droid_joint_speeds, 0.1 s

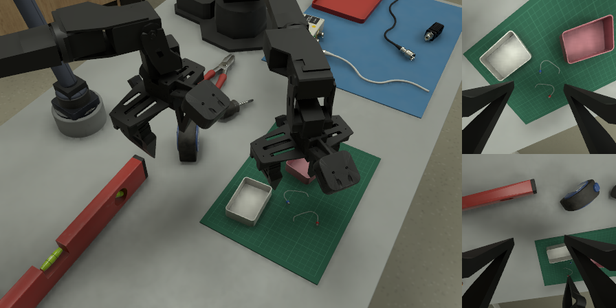R joints 64 28 64 -1 86 65, 283 -25 150, 3 1 -100, 1 100 1, 66. L joints 45 47 43 0 90 15, 457 76 83, -1 0 -100, 49 87 0, 65. Camera 644 -341 660, -39 52 -76, 80 60 0

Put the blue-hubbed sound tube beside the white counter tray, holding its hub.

done
